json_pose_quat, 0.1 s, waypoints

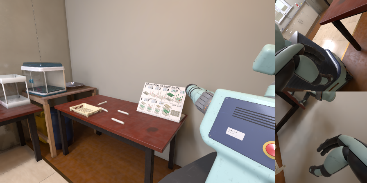R 548 -99 639, 15 36 -92, 36 85 39, 38, tips 13 14 104, 20 65 106, 5 65 106. L 426 271 657, -12 -2 -99, 99 0 -12, 38, tips 12 -14 104, 20 -65 105, 5 -65 105. Base. Camera -461 -132 1109, 50 83 -24, 86 -51 2
{"right": {"position": [0.548, -0.099, 0.639], "rotation": [0.039, 0.197, 0.960, 0.195], "gripper": 0.038, "thumb": [0.013, 0.014, 0.104], "index": [0.020, 0.065, 0.106], "middle": [0.005, 0.065, 0.106]}, "left": {"position": [0.426, 0.271, 0.657], "rotation": [0.036, -0.706, -0.706, 0.051], "gripper": 0.038, "thumb": [0.012, -0.014, 0.104], "index": [0.020, -0.065, 0.105], "middle": [0.005, -0.065, 0.105]}, "base": [0.000, 0.000, 0.000]}

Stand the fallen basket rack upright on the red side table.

{"right": {"position": [0.520, -0.101, 0.604], "rotation": [0.038, 0.195, 0.961, 0.193], "gripper": 0.039, "thumb": [0.013, 0.013, 0.104], "index": [0.021, 0.064, 0.106]}, "left": {"position": [0.441, 0.252, 0.614], "rotation": [0.036, -0.681, -0.727, 0.079], "thumb": [0.013, -0.014, 0.104], "index": [0.020, -0.064, 0.105]}, "base": [0.001, 0.000, 0.000]}
